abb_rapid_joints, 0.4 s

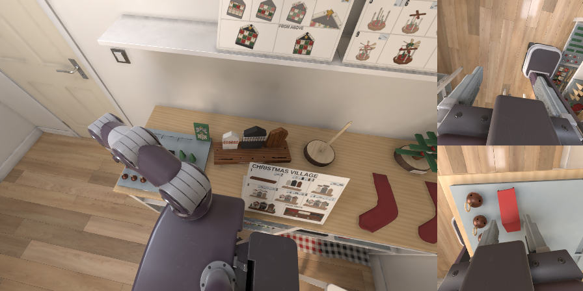R joints 25 73 22 51 -1 34 -32, 504 -400 96, 0 -1 -100, 14 -99 1, 46. L joints 48 19 21 107 0 33 -48, 301 454 340, 0 0 -100, 0 -100 0, 94. Torso joints 882. Base. Head -80 59. Camera -45 -67 962, 9 -51 -86, -98 -17 0
T_ROB_R: MoveAbsJ [25.2,73.0,21.6,51.2,-1.0,33.8,-32.3], vmax, fine, tool0;
T_ROB_R: g_MoveTo 46.2;
T_ROB_L: MoveAbsJ [48.0,19.0,21.5,106.8,0.1,32.7,-48.1], vmax, fine, tool0;
T_ROB_L: g_MoveTo 94.0;
Set_torso [881.9];
Set_base [0.0,0.0,0.0];
Set_head [-80.0,58.9];

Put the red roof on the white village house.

T_ROB_R: MoveAbsJ [25.4,73.2,21.5,51.0,-0.9,33.6,-32.7], vmax, fine, tool0;
T_ROB_L: MoveAbsJ [48.0,19.1,21.5,106.7,0.0,32.8,-48.0], vmax, fine, tool0;
